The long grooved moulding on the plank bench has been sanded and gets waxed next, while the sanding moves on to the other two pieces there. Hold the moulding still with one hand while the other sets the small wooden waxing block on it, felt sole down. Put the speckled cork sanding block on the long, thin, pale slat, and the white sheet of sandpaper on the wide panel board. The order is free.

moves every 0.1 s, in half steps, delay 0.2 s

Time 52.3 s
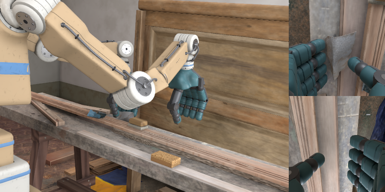C513 R542596600506600508565490575051t500460680i543537683m514537683r486537683l457537683e494561531 L482612655504599485441490420046t500537680i543466683m514466683r486466683l457466683e405544626

L495444499
L494440497
L496446498
L496456498498502501500
L495474499
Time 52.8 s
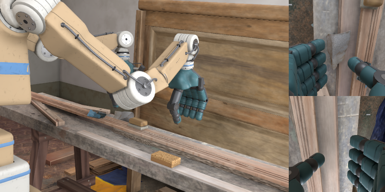C513 R542596600506600508565490575051t500460680i543537683m514537683r486537683l457537683e494561531 L482600655504599486441491420046t500537680i543466683m514466683r486466683l457466683e405544627

hold
hold
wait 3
L495498499
L493498500
hold
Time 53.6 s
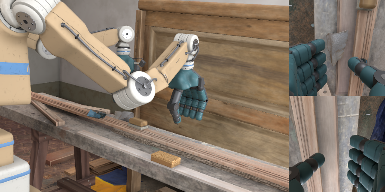C513 R542596600506600508565490575051t500460680i543537683m514537683r486537683l457537683e494561531 L482596655503599485440490420046t500537680i543466683m514466683r486466683l457466683e406542628

hold
hold
R492494510t500501500 L487486513503500498500
R484492524504498502500t500507499i500498500m500498500r500498500l500498500 L478476529506500499500
R474488539505498504500t500502500i500499500m500499500r500499500l500499500 L462468550511502498500
